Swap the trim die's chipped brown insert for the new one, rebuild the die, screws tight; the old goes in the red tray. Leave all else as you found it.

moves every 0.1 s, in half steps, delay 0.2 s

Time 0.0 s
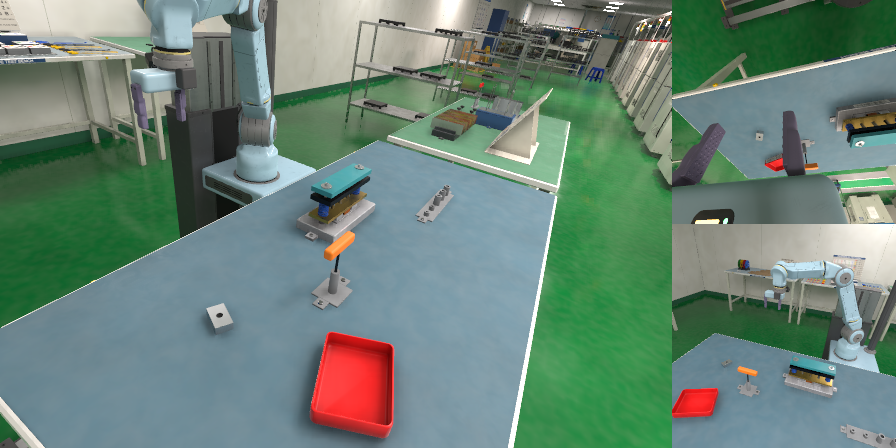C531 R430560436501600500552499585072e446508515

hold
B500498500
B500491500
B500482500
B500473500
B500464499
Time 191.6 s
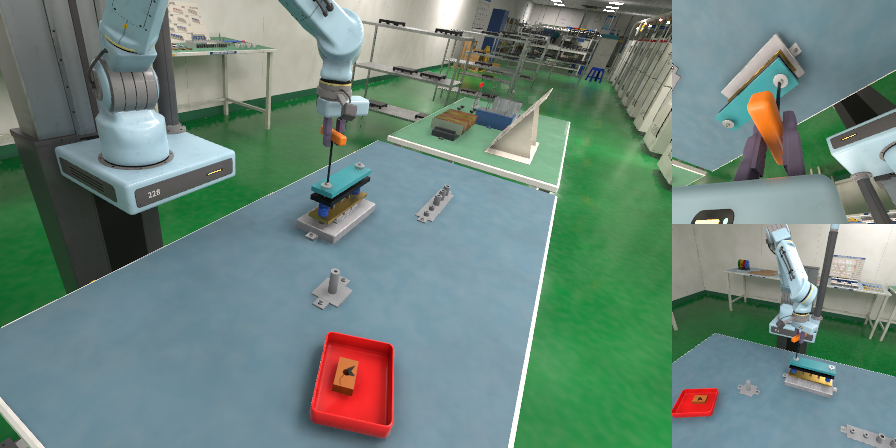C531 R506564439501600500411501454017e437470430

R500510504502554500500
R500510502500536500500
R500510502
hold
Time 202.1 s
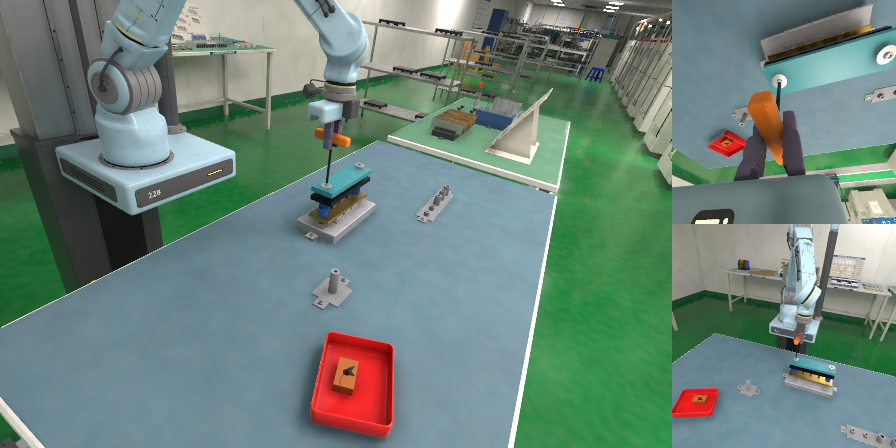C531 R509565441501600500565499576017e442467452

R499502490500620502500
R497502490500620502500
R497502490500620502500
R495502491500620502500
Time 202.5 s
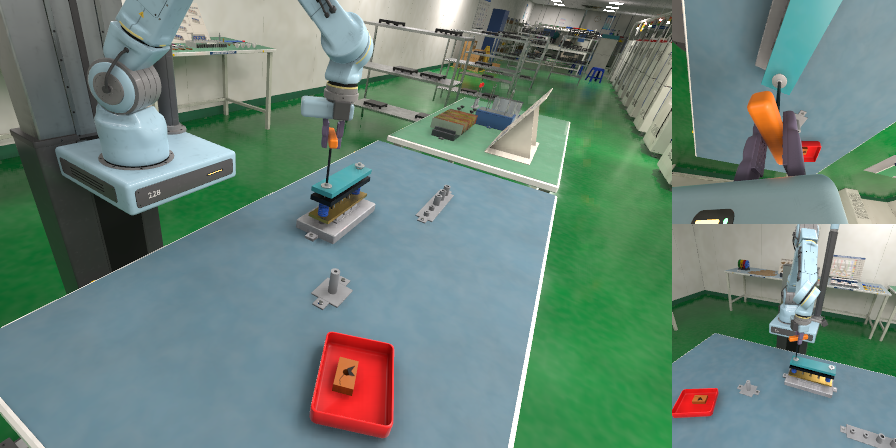C531 R509565440500600500600500499017e445468458

R493502493500620502500
R491502495500620502500
R494496497500584502500
R496488498
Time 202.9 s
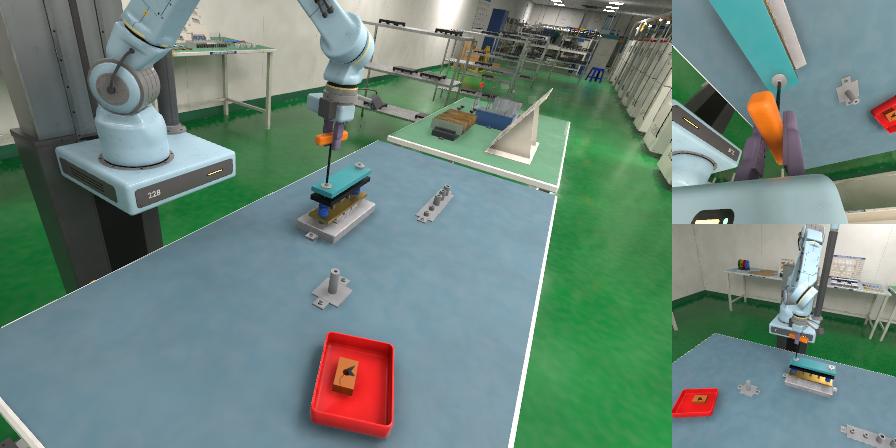C531 R509565438499600501561501421017e447469465

R500484500500472500500
R502488502500418500500
R505498506498388502500
R505502508498380502500
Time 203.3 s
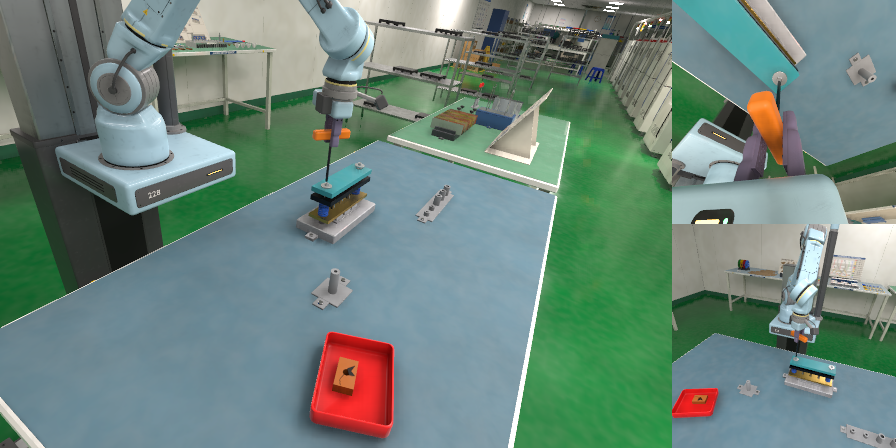C531 R508563438499600501554501416017e447468467

R503500508500380502500
R503500506500382502500
R501500508500382500500
R497500508500380500500
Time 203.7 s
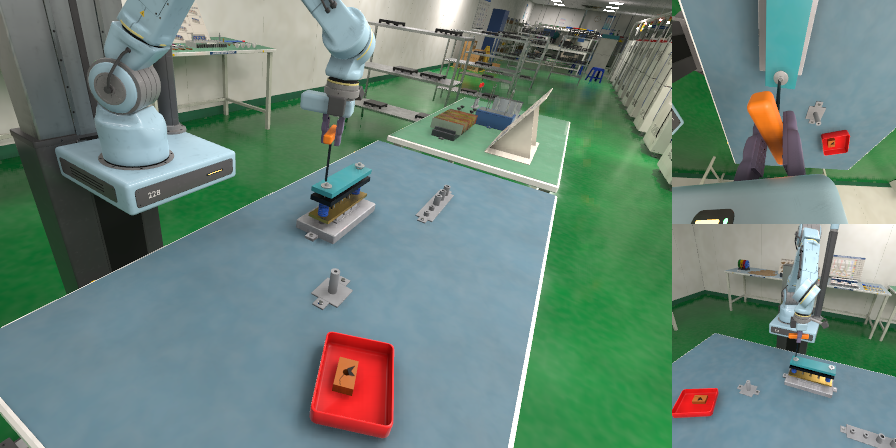C531 R509563439498600499599501489017e445468461

R495500507500384500500
R497500506498386500500
R494500505498388500500
R494500503500388502500
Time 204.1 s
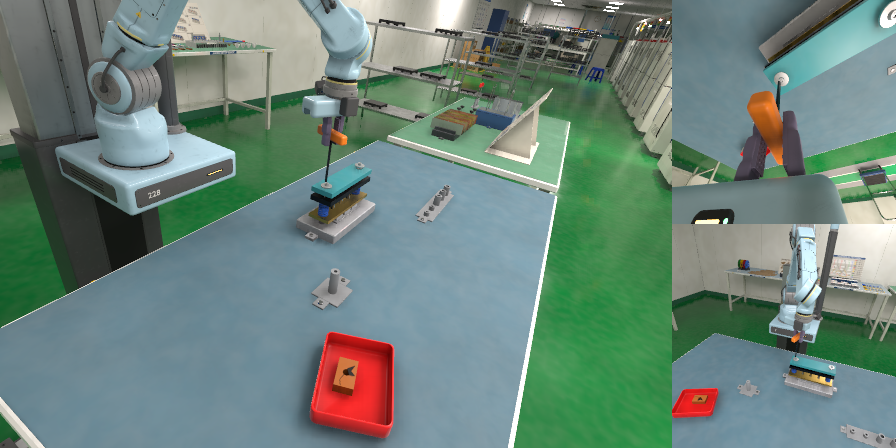C531 R508564441500600499571501570017e443467455

R492500501500388502500
R492500501500388500500e486500463
R494498499500388500500
R494500497500390500500
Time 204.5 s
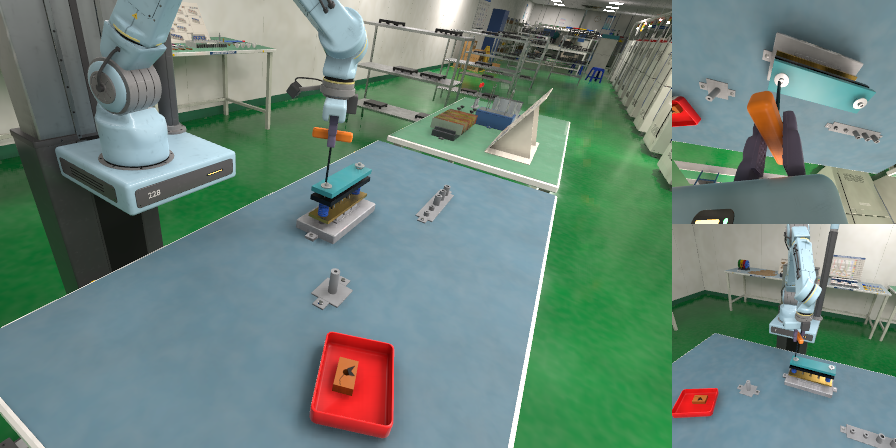C531 R507564442500600499494501600017e441466450

R496500496500394500500
R495500494500392500500
R495500494500392500500
R497502494500392500500
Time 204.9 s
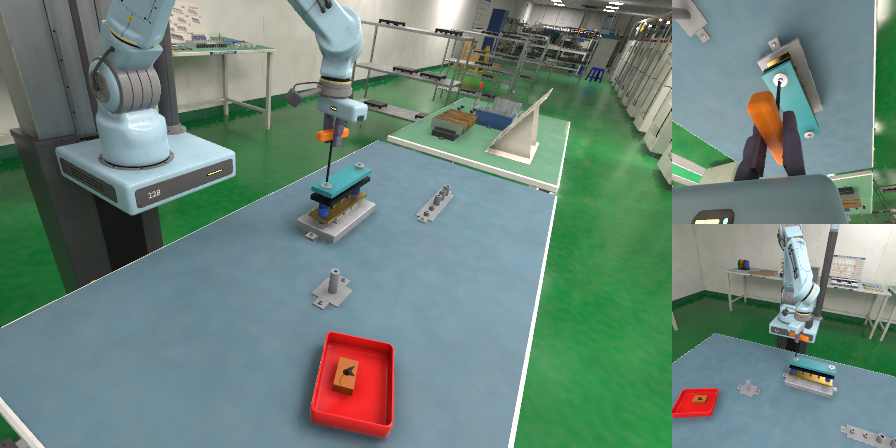C531 R506563441501600500423501564017e438467442

R499500494500392500500
R501500492500394500500
R501500492500390500500
R503500494500392500500
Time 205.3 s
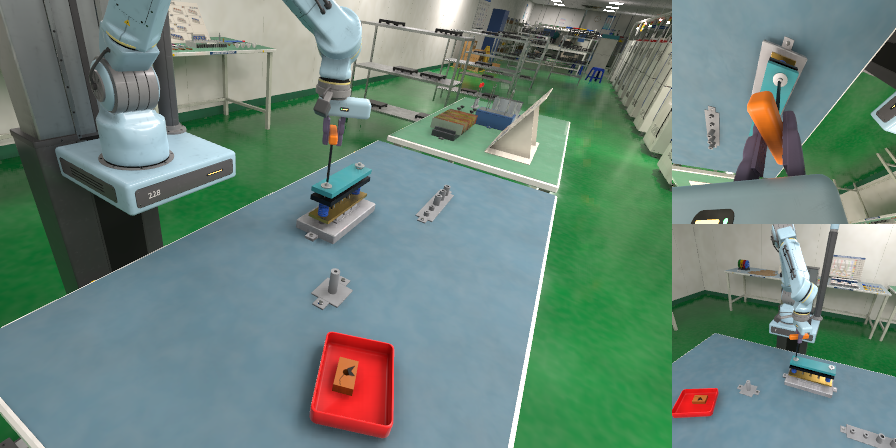C531 R505563440501600501401501488017e437468435

R506500495500392500500
R504502496500412502500
R502502498500454500500
R500506500
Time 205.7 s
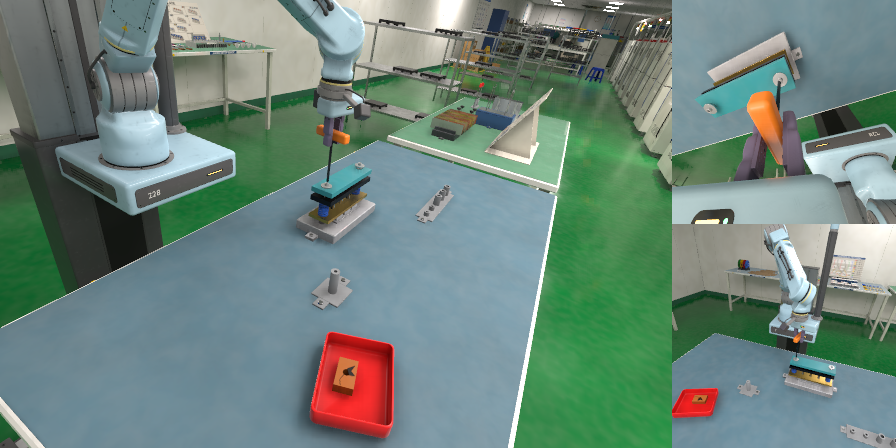C531 R506563438500600502439502420017e436472427

R500510500
R500512500
hold
hold
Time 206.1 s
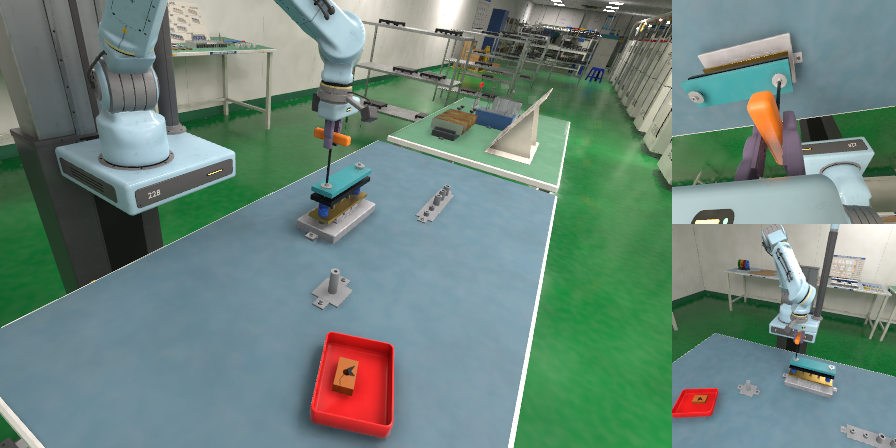C531 R506565438500600502449502414017e437473425

R498504502500544500500
R496504504500588500500
R497504506500606500500
R497504506500606500500
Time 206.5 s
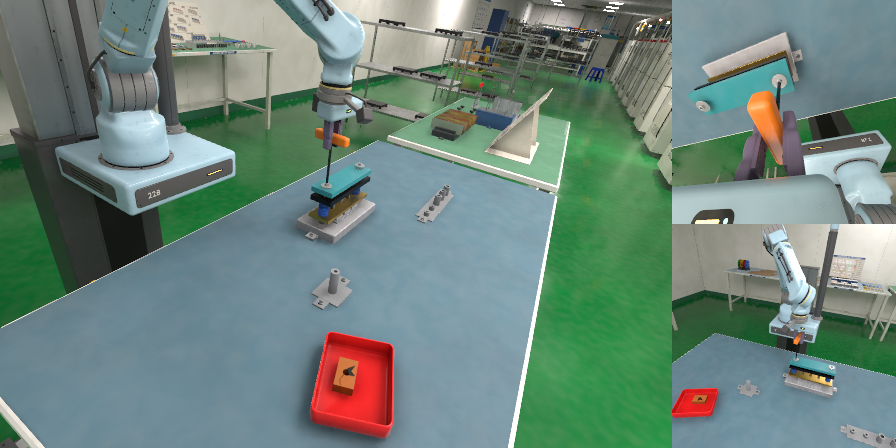C531 R506565438500600502431502427017e437473426

R499504506500608500500
R499504506500612500500
R501504506498612500500
R503504506498614500500
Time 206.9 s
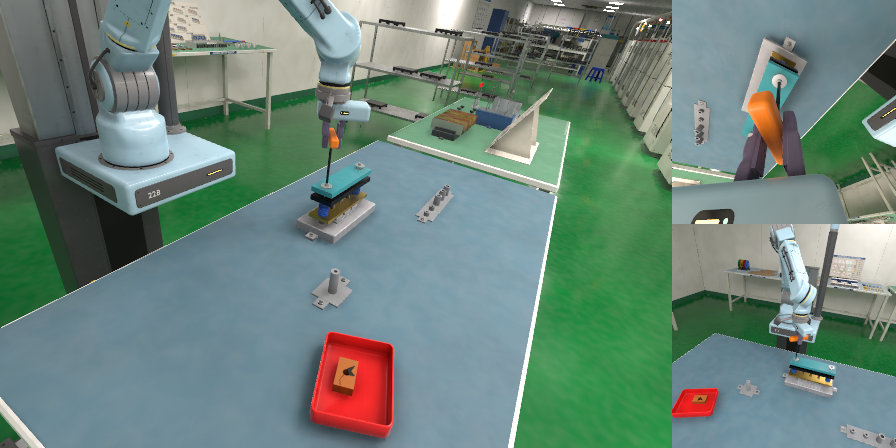C531 R505565440501600502400501498017e437469434

R504504504498614500500
R504502504500614500500
R506502501498614500500
R506502501498614500500
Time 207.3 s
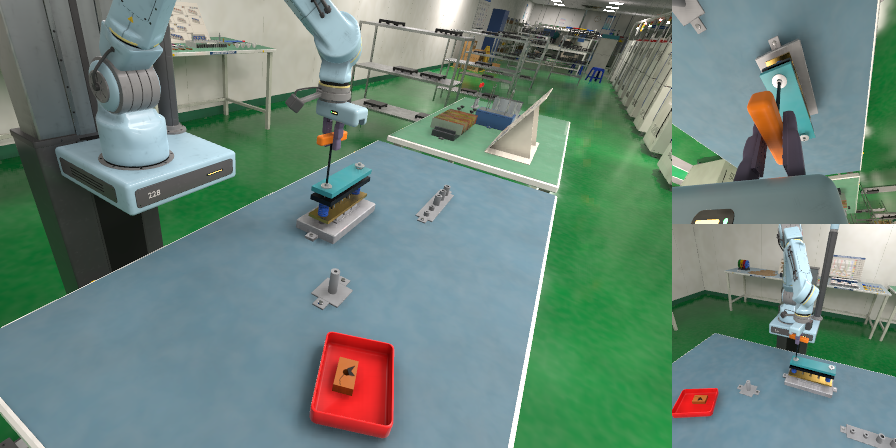C531 R506565441502600501431501573017e439467442

R506502499498612500500
R506502497500612500500
R506502495500612502500
R505502493500612502500
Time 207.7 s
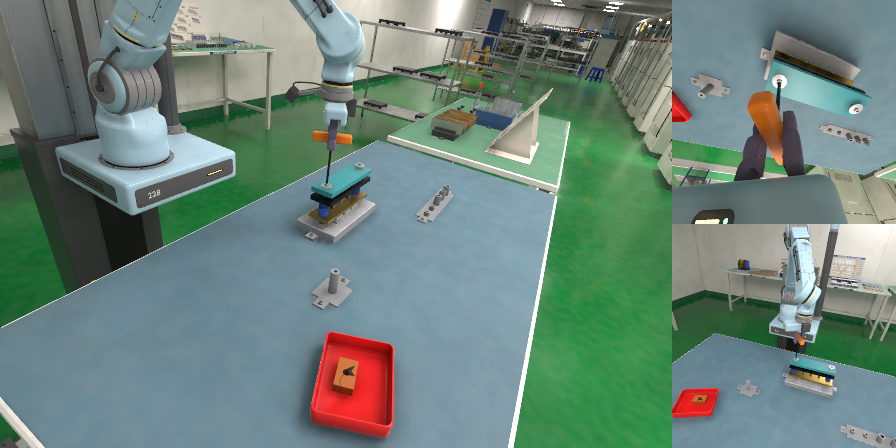C531 R507565442502600499508500600017e441467449

R503502494498612502500
R503502492498612502500
R501502492500612502500
R499502490500614502500
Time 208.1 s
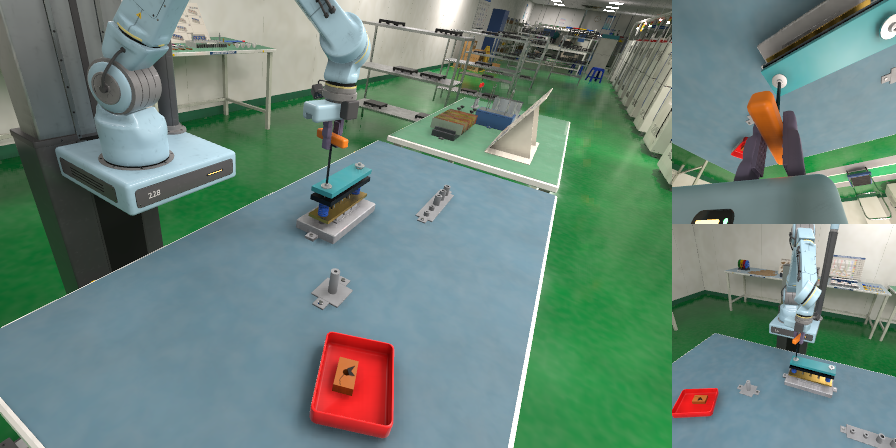C531 R509565441501600499579500561017e443467455

R497502490500612502500
R497502490500614502500
R493502491500618502500
R491502491500614502500
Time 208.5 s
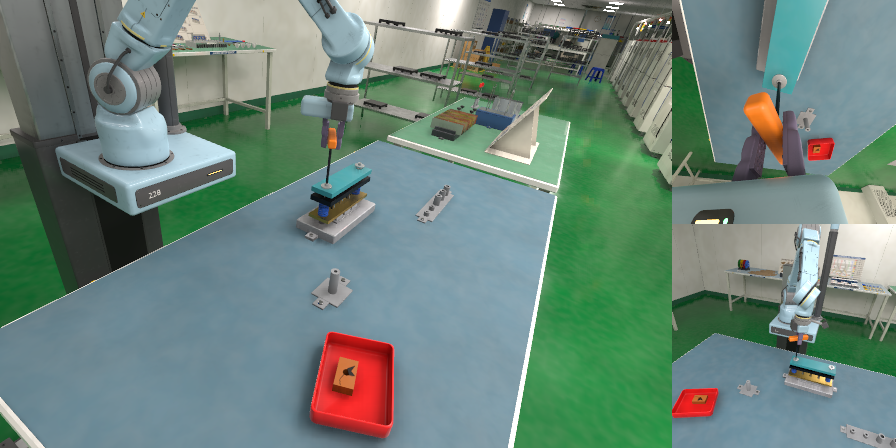C531 R510566440500600500599500484020e446468460

R498500502500464500500
hold
hold
hold
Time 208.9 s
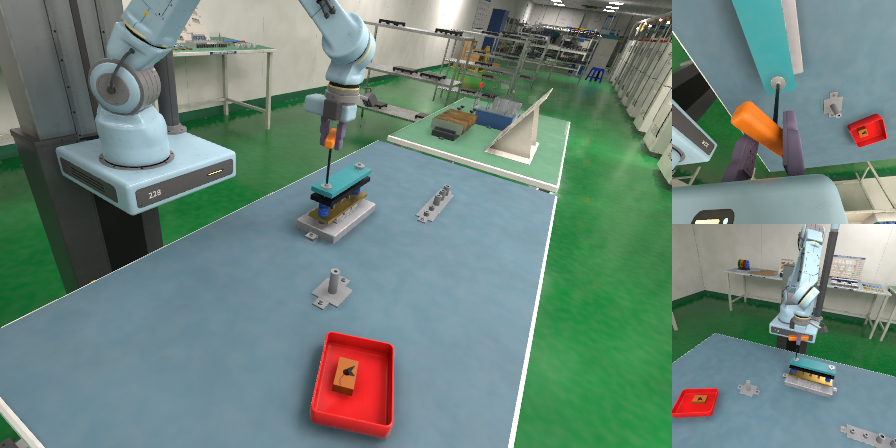C531 R510566439501600500590500457023e447469464

hold
R500502498500524502500
R502504498500544504500
R500504498500552504500
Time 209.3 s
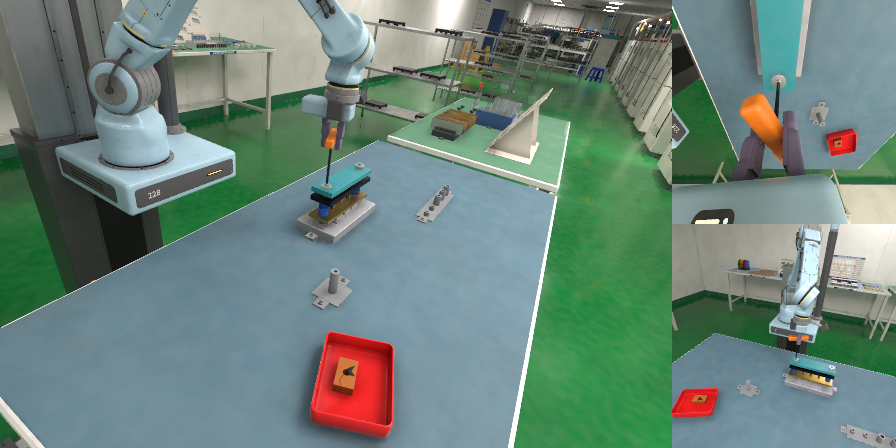C531 R510566439500600500595500470019e446468462

R498504498500548502500
R496504498500532500500
hold
R496504498500510502500
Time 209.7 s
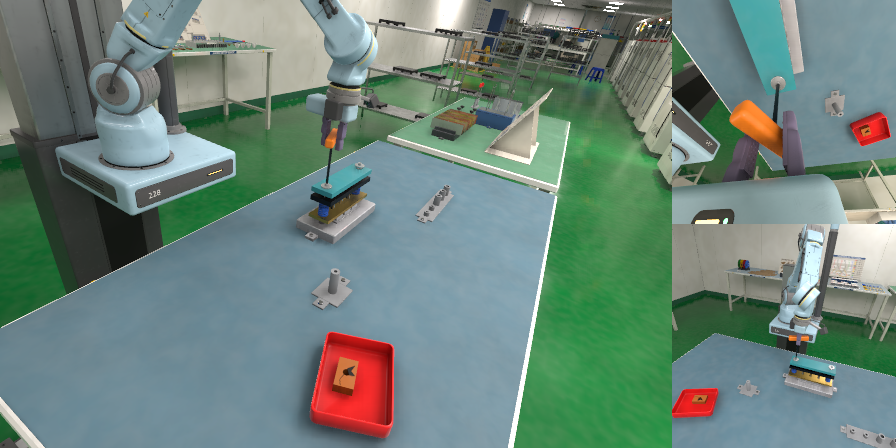C531 R510566439499600500583501444026e448469464

hold
hold
R496504500500478502500
R496504502500444502500
R498502504500428502500
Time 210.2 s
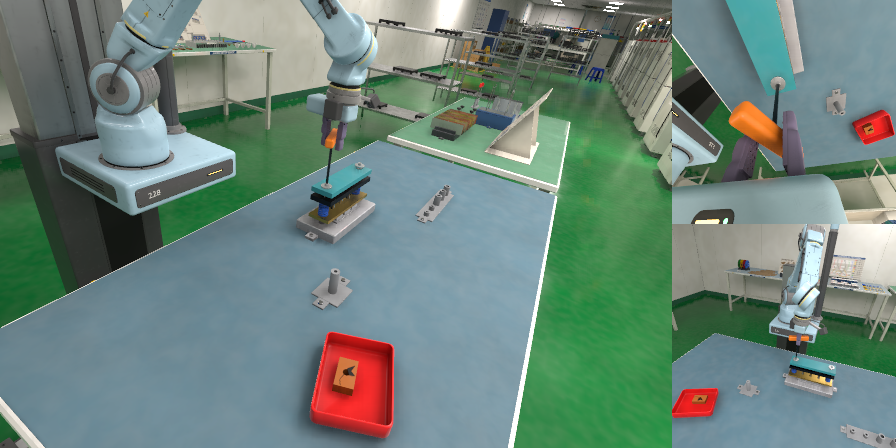C531 R510566439499600500583501444026e448469465

R498498504500430502500
R500492504500456502500
R500484502
R502474502
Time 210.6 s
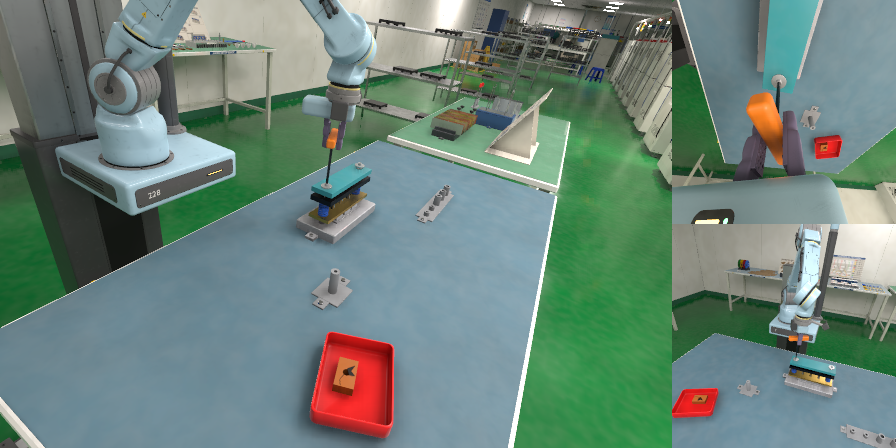C531 R510565440499600500600501491017e447469461

R505468506500496500500
R508468513500470500500
R510472521500438500500
R513480523500414500500
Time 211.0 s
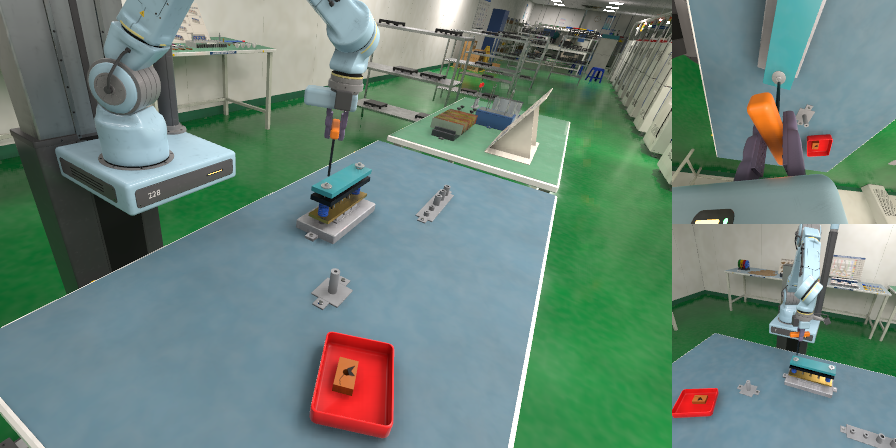C531 R511560441498600499600502498017e445467461

R515490523500398502500
R513496525500394502500
R515498526502394500500
R513498527502390500500
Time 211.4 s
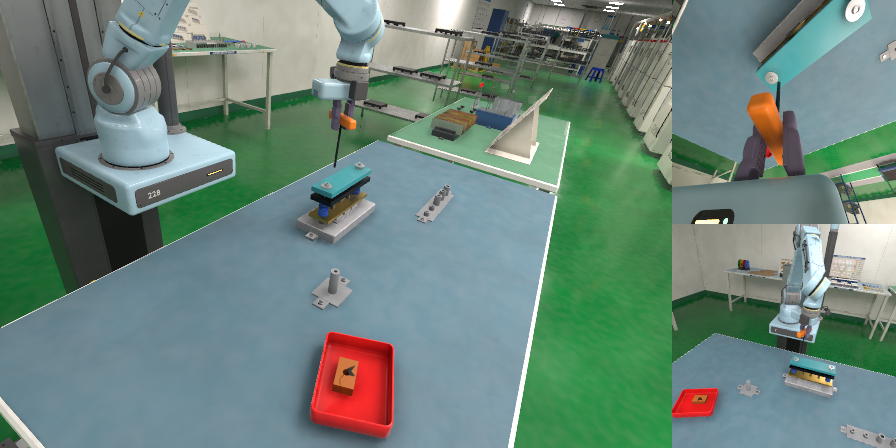C531 R513556446498600499580502560017e443467459

R513498525500394500500
R515498525500392500500
R515498526500392500500
R513498525500394500500
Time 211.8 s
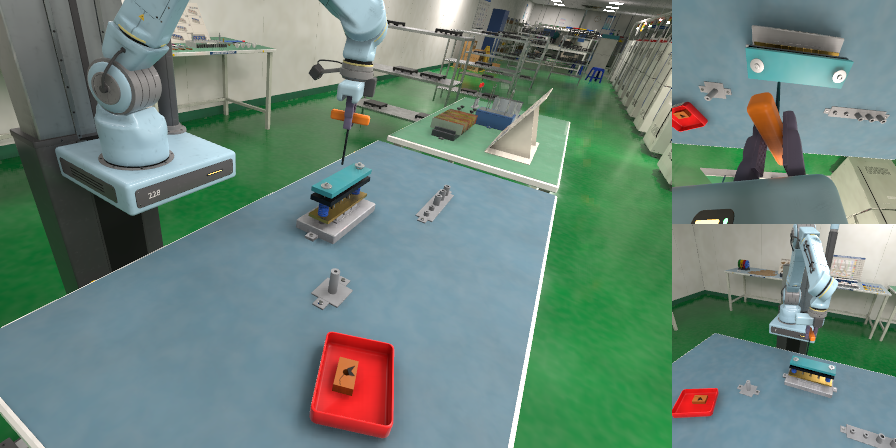C531 R516556451500600499511501599017e444467456

R513498525502394500500
R513498525502392500500
R515498526500390500500
R513498527500394500500
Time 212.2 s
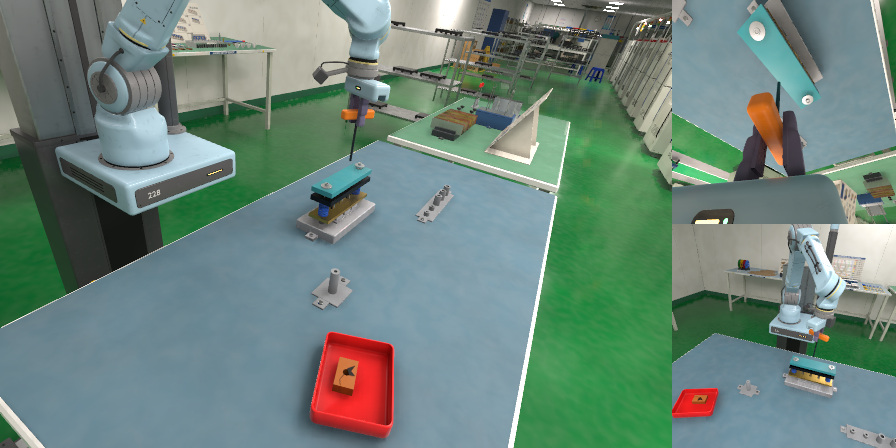C531 R519555457500600500436500577017e446469452

R515498526500392498500
R515500523502394500500
R513498525500390500500
R513498525500392498500
